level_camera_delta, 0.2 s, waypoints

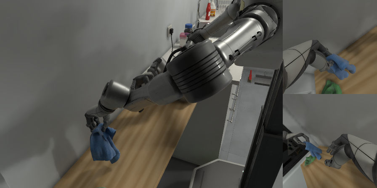R -44 607 949, -4 40 -91, -100 0 5, 26, tips 15 30 134, 25 72 136, 7 72 135, -11 73 131. L -195 584 665, 0 100 -2, 87 -1 -49, 0, tips 18 -48 131, 24 -64 135, 6 -64 134, -11 -59 132. Camera 818, -3 54 84, 100 6 0

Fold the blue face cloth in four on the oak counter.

R500500500500500500499t500500500i500500499m500500500 L506480507499514500499t502477488i498520492m500508497r500500500
